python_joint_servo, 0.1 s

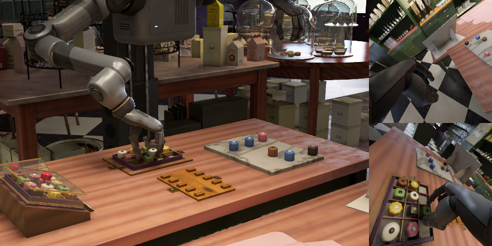R joints -8 66 -4 99 94 -57 -54, 468 -428 35, 1 1 -100, 64 77 2, 19, tips 17 22 124, 26 71 125, 6 44 74, -13 40 65. L joints 66 111 -59 132 -98 56 -131, 451 244 291, 0 0 -100, -100 0 0, 32, tips 17 -23 124, 26 -71 125, 6 -71 124, -15 -72 121. Torso joints 752. Camera 1509 -1359 506, -67 69 -27, 72 70 -1
right.servo_j([-0.135, 1.145, -0.065, 1.731, 1.638, -0.997, -0.934])
right.gripper.move(0.019)
right.move_thumb(0.017, 0.022, 0.124)
right.move_index(0.026, 0.071, 0.125)
right.move_middle(0.006, 0.044, 0.074)
right.move_ring(-0.013, 0.040, 0.065)
left.servo_j([1.145, 1.934, -1.022, 2.309, -1.710, 0.980, -2.288])
left.gripper.move(0.032)
left.move_thumb(0.017, -0.023, 0.124)
left.move_index(0.026, -0.071, 0.125)
left.move_middle(0.006, -0.071, 0.124)
left.move_ring(-0.015, -0.072, 0.121)
torso.move(0.752)

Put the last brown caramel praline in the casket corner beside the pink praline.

right.servo_j([-0.145, 1.160, -0.045, 1.751, 1.647, -1.005, -0.919])
right.move_index(0.026, 0.072, 0.125)
right.move_ring(-0.013, 0.040, 0.066)
left.servo_j([1.145, 1.935, -1.022, 2.310, -1.709, 0.979, -2.288])
left.move_ring(-0.015, -0.071, 0.121)
